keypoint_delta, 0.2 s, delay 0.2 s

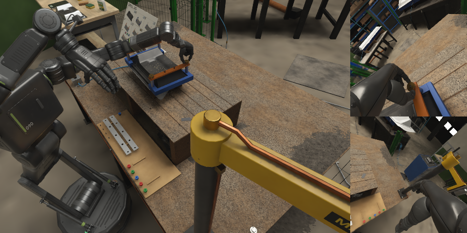R -271 452 595, -1 100 0, 94 0 -33, 96, tips 15 -12 123, 21 106 124, 4 106 125, -13 107 122, -28 104 102. L 25 692 1086, -1 100 0, -82 0 -57, 11, tips 16 -29 124, 15 -66 125, 7 -44 74, -10 -41 65, -21 -40 59. Base. Camera 1090, -4 73 69, 100 5 0

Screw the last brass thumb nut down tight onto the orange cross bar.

R500500500 L500500500509500506491500494t494493499i505507499m500500500r500500500l500500500 B500500500
